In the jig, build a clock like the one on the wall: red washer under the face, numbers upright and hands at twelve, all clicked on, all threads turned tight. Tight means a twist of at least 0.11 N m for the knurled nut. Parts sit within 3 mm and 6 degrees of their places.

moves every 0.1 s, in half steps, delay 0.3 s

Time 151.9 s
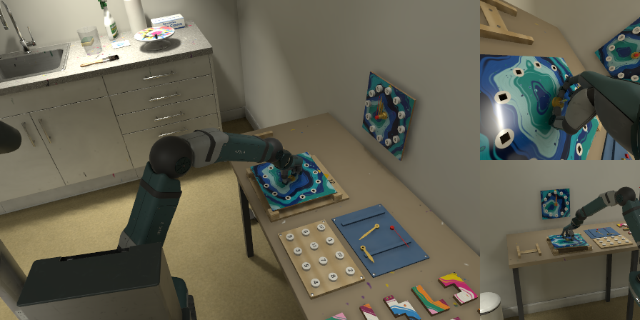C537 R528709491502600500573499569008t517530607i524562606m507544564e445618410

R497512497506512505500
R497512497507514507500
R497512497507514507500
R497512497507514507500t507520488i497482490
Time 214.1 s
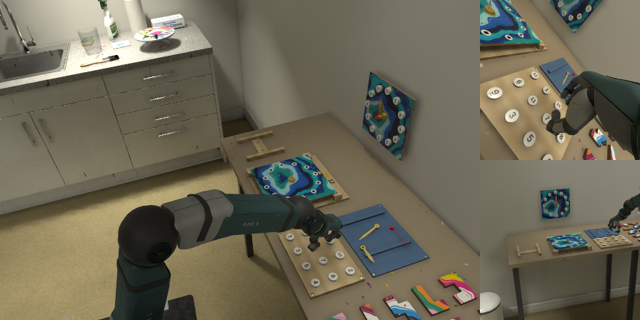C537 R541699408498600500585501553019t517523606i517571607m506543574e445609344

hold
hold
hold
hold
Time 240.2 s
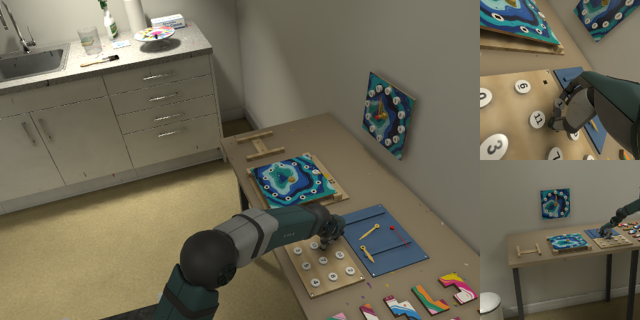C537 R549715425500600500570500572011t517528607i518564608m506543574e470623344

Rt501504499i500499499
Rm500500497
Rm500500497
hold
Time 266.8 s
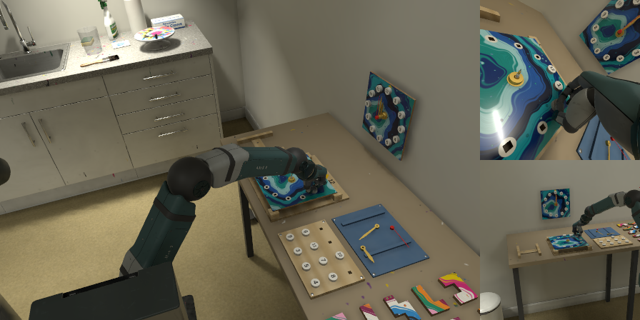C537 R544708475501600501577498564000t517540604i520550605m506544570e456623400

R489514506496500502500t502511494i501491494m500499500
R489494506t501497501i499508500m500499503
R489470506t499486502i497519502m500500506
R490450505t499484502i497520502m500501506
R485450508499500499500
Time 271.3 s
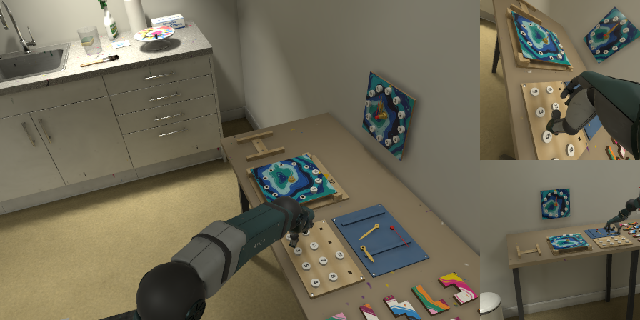C537 R525697417500600500556500583018t517524606i517571607m506543574e459613321

hold
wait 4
R482522511t500501500i500498500
R479546511t500502500m500500497
R479566511499500499500t500501500i500499500m499500500
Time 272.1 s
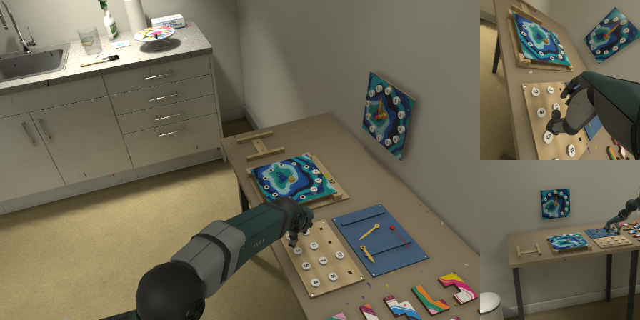C537 R525697417500600500556500583018t517524606i517571607m506543574e459613321

R479572511m500500501
R479562511t500499500
R481546509
R481524509
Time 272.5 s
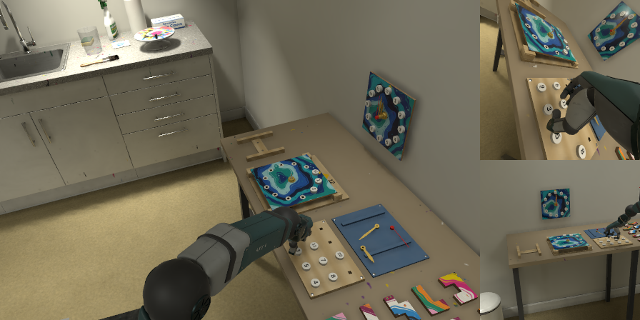C537 R524707417500600499555500583016t517525606i517569607m506543573e461615324

hold
hold
hold
hold
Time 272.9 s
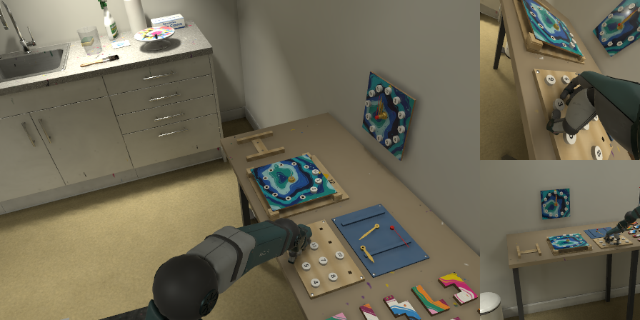C537 R524715418500600500555500583017t517524606i517569607m506543575e463617327

hold
hold
Rt500505500i500495500
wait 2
Ri501495500
Rt500497500i501495500
Rt500498500i500499500
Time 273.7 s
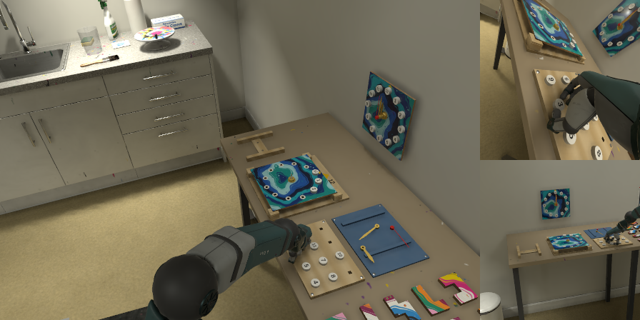C537 R524715418500600500555500583013t517527606i517566608m506543575e463617327

Rt500500499i500500499m500500498
Rm500500497
Rt500503499i500498499
Rt500502500m500500497
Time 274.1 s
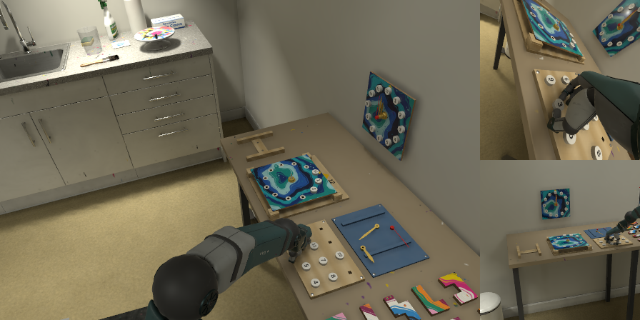C537 R524715418500600500555500583012t517526606i518562608m506543575e463617327

Rm500500497
Rm500500497
hold
R483496509
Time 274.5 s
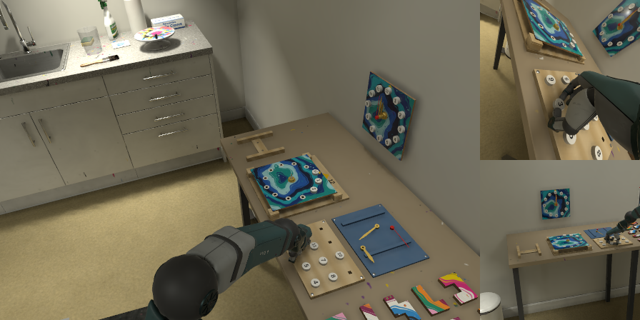C537 R524715418500600500555500583010t517528606i518563607m507543571e463617327

R483488509
R482472511
R481454509
R485440516
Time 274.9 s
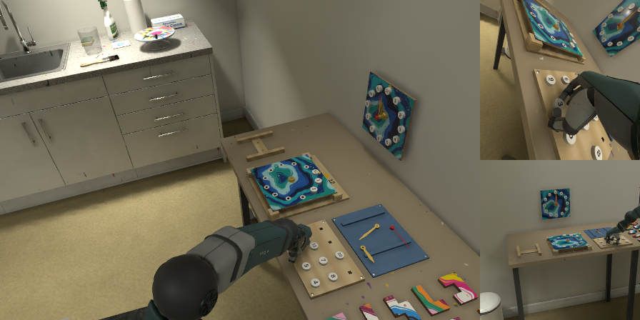C537 R524715418500600500555500583010t517528606i518563607m507543569e463617327

R497432530
R512444549
R529468568499502499500
R541490582
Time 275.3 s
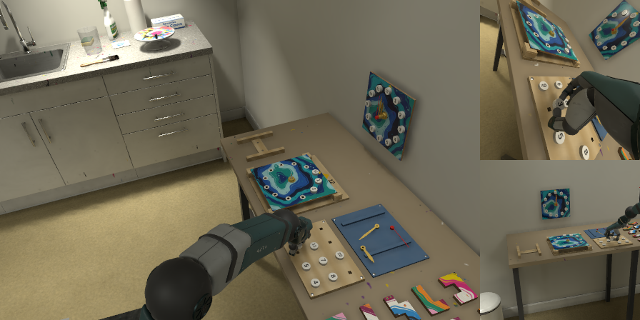C537 R524706418500600500555500583010t517528606i518563607m507543569e461615324

R544498588500502497500
R535498577
R523500560
R507502539
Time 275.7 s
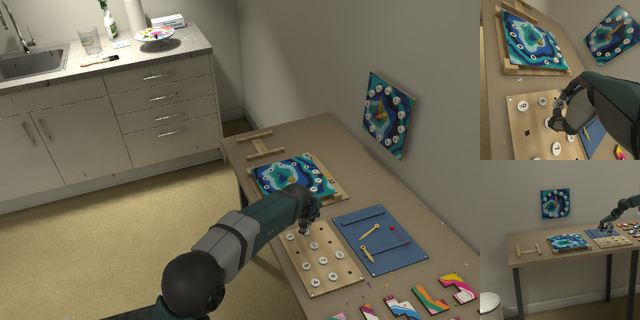C537 R534697430500600499555501583010t517528606i518563607m507543569e467621332

R494502521
hold
R482500508
hold
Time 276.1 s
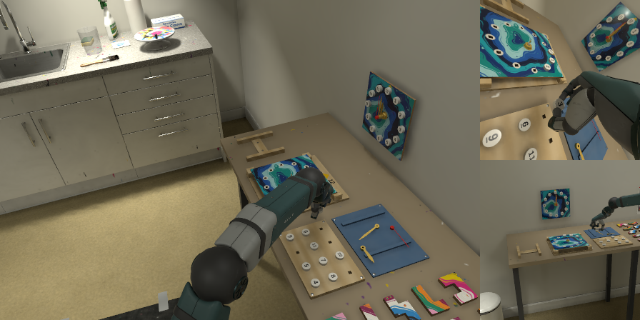C537 R543697441500600499556501583010t517528606i518563607m507543569e474631342

B504500500
B516500500
R481502509499502499500 B533500500
R481504512 B545500500
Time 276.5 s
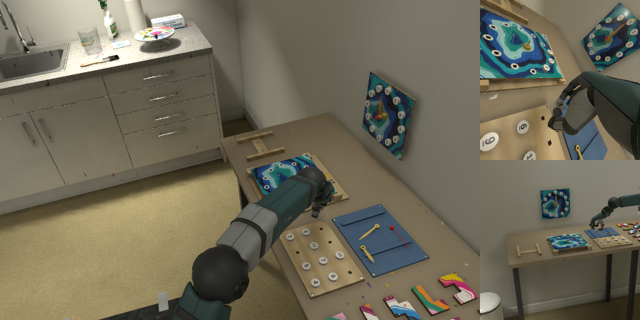C537 R543697442500600500556500583010t517528606i518563607m507543569e474631342

B549500500
B544500501
B533500501
B516500500
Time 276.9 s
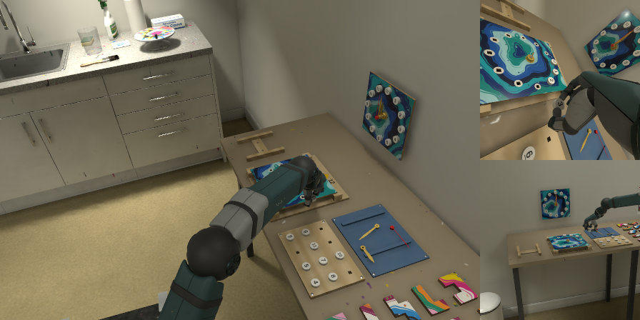C537 R539697456500600500556500583010t517528606i518563607m507543569e470631354

hold
hold
hold
hold
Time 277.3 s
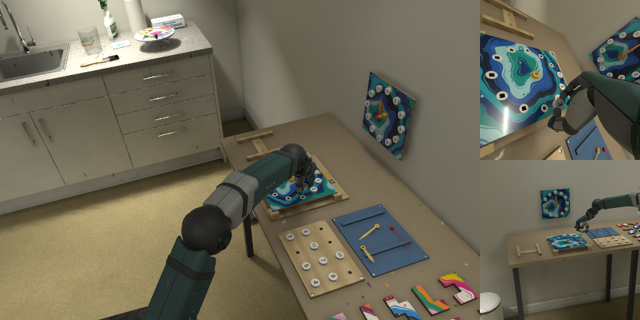C537 R535697467500600499556501583010t517528606i518563607m507543569e466631368

hold
R483502506
R486502506
R486500506
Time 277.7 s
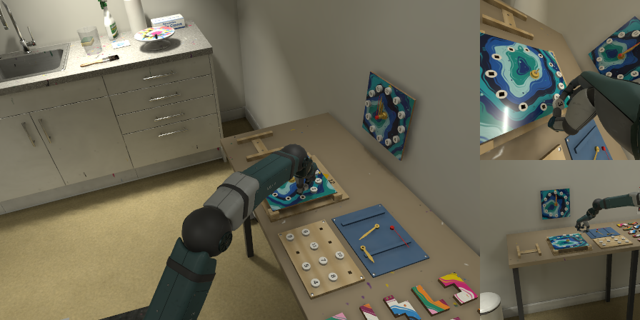C537 R535697467500600500556500583010t517528606i518563607m507543569e466631367

hold
hold
hold
hold
hold
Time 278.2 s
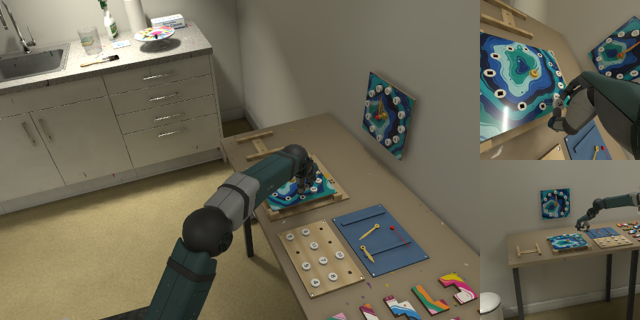C537 R536697466500600499556500583010t517528606i518563607m507543569e466631367

R479524516
R475544523
R474552522499500499500
R477544516500500497500
R478526512
hold
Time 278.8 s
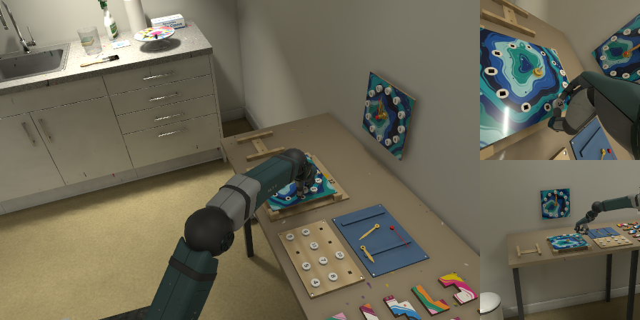C537 R535703468500600500556501583010t517528606i518563607m507543569e467633369

hold
hold
hold
hold
hold
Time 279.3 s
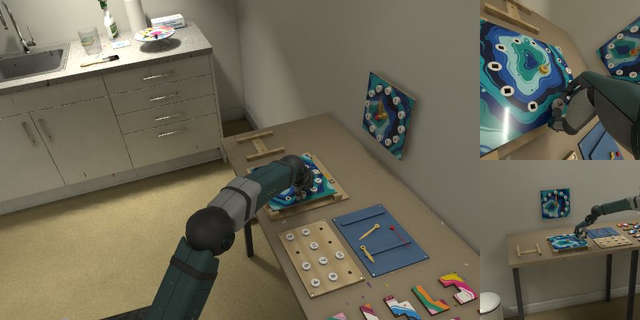C537 R534707469500600500555500583010t517528606i518563607m507543569e467634370

R485504508
R485508508
R483512506
R482512508
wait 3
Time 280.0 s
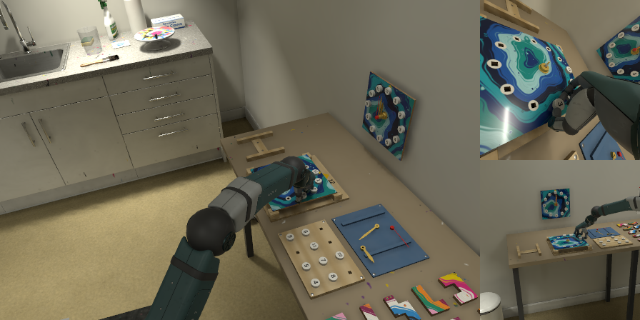C537 R534709469500600500555500583010t517528606i518563607m507543569e468635370

Rt500506498i501493498
Rt501513494i503487494m500500499
Rt502520490i504481489m500501498
Rm500500497
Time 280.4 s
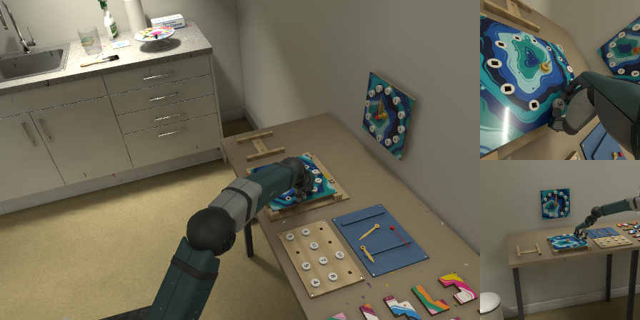C537 R534709469500600500555500583010t517528606i518563607m507543569e468635371

R482506508t502521489i503479487m500500497
R483512506m500500497
R483516506
R482520508
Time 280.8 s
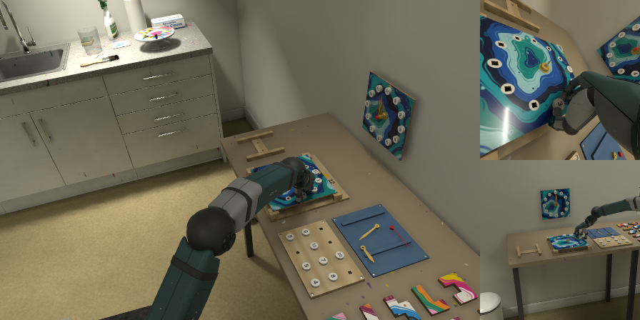C537 R534709469500600500555500583009t517529606i518563608m507544566e468635370

R482524508i503479488m500501499
R483528509
hold
R483528509
hold
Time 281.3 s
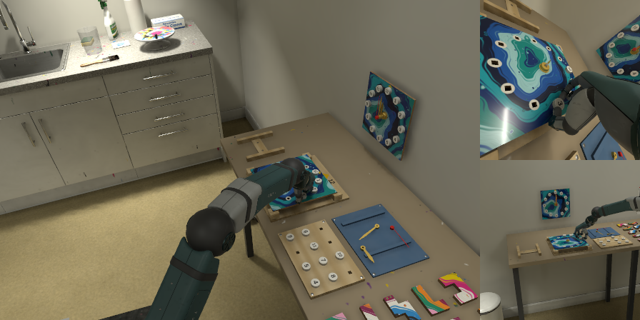C537 R535709469501600501555499583009t517530606i519563608m507544564e468635370

hold
R483516509t501511496i501488495
R483506509t501500500i500499500
R485502508t500498500i500502500
R485496508t500495500i500504500
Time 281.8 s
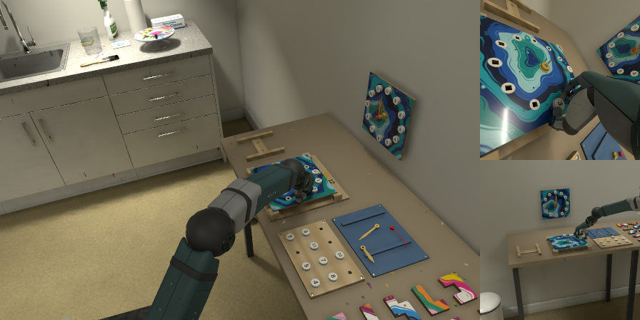C537 R534710469501600501555499583009t517530606i518563608m507545563e468635371

R485474508t499493500i499508499m500499503
R483452506t499493500m500499506
R482446502t500498500i499504500
R480454498m500500506
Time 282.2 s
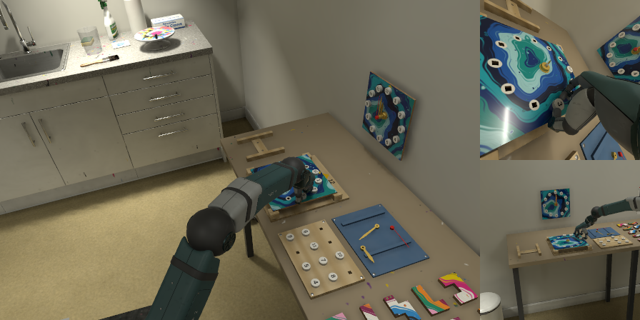C537 R534709469500600500555500583014t517526606i518566608m507545563e468635370

R477474481499504499500m500500505
R475488463i500499500m500500505
R471494440499506499500
R468498420499508499500
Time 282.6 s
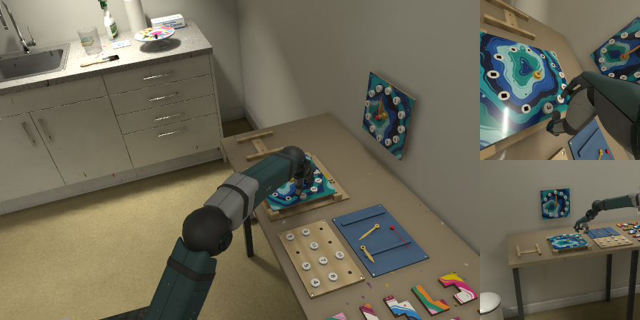C537 R534698468500600500555500583020t516523606i517571608m507544570e466632368

R467500406499510499500
R466500402499510499500
R467500403497512500500
R468500402497512500500
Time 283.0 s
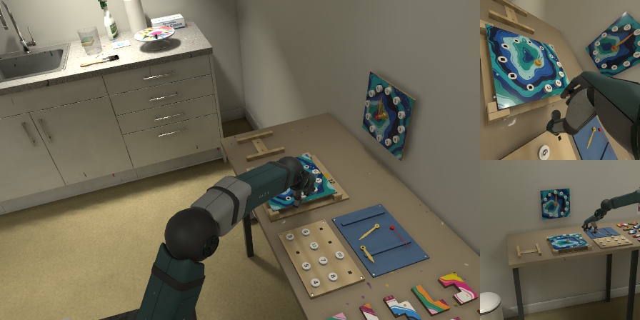C537 R531697451500600500559499581019t517523606i517571608m507544574e461622358

R470500403497512500500
R469500411497512500500
R475500430499510499500
R479500453499508499500
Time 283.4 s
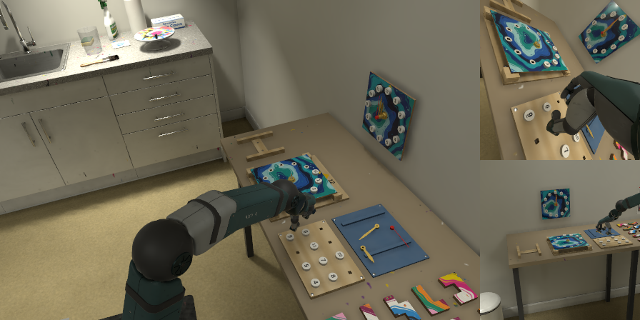C537 R527697428500600500565499576019t517523606i517570608m507544574e453612342

R484500479
R487500499497502500500
hold
hold
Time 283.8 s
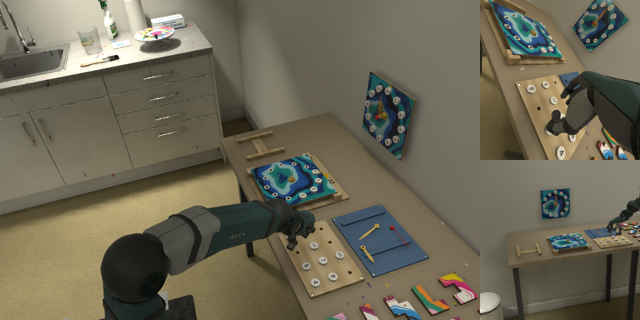C537 R525697413501600501570499572019t517523606i517570608m507544574e445608331

hold
hold
R486502512
R483502512
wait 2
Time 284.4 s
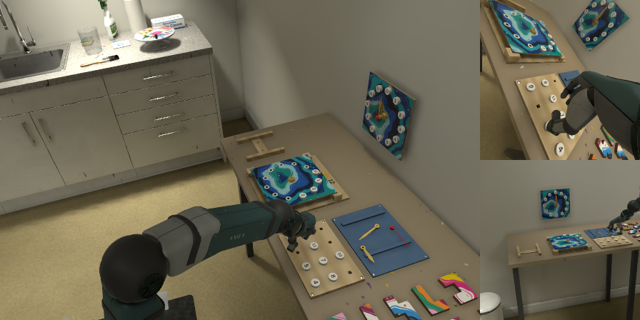C537 R525697413500600500570500572019t517523606i517570608m507544574e444608331

hold
B496500500
B483500500
B467500500
B456500500
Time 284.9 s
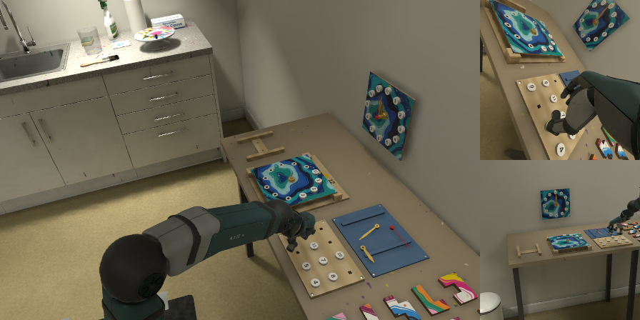C537 R525697413500600500570500572019t517523606i517570608m507544574e444608331

B455500500
B462500499
B477500499
hold
